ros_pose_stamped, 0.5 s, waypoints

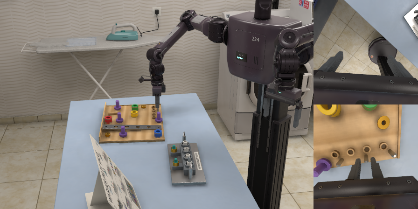R 221 -515 912, 0 0 -100, -71 -71 0, 24. L 400 344 1197, 0 0 -100, 0 -100 0, 110. Base. Camera 1603 1032 1861, -60 -68 -42, -74 67 -2
right_pose: {position: {x: 0.2207, y: -0.5146, z: 0.9123}, orientation: {x: 0.924, y: -0.382, z: -0.001, w: 0.000}}
right_gripper: {position: 0.0237}
left_pose: {position: {x: 0.4003, y: 0.3441, z: 1.1972}, orientation: {x: -1.000, y: 0.000, z: 0.001, w: 0.000}}
left_gripper: {position: 0.1100}
base: {forward: 0.0000, left: 0.0000, turn_left: 0.000}

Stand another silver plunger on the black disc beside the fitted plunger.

right_pose: {position: {x: 0.2198, y: -0.5150, z: 0.8990}, orientation: {x: 0.924, y: -0.382, z: 0.000, w: 0.001}}
left_pose: {position: {x: 0.4004, y: 0.3441, z: 1.1972}, orientation: {x: -1.000, y: 0.000, z: 0.001, w: 0.000}}
base: {forward: -0.0001, left: 0.0001, turn_left: 0.000}
